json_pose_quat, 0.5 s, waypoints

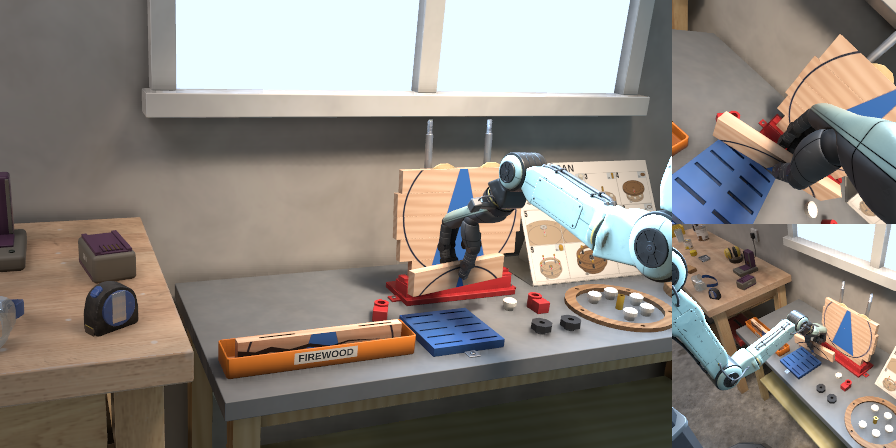R 596 -102 118, 0 0 -100, 99 -17 0, 13, tips 19 40 149, 30 72 150, 8 72 149, -13 49 71. Base. Camera -282 992 638, 72 -62 -31, -64 -77 6
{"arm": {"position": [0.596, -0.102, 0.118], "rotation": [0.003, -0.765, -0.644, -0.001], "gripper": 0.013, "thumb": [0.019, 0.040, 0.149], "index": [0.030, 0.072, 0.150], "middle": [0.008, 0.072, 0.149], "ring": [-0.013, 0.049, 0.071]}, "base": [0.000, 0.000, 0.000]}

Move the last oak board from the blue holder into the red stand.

{"arm": {"position": [0.620, -0.133, 0.228], "rotation": [0.017, -0.778, -0.628, 0.009], "gripper": 0.000, "thumb": [0.022, 0.069, 0.138], "index": [0.028, 0.057, 0.145], "middle": [0.007, 0.061, 0.144], "ring": [-0.013, 0.051, 0.067]}}
